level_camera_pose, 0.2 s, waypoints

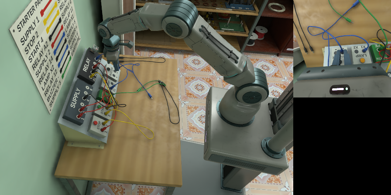R -104 772 828, 12 99 0, -6 1 -100, 10. Base. Camera 1692, 4 77 64, 100 -6 0
R474693457512599500494501400010 B500500500

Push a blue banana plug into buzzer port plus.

R474694457511599500494501400000
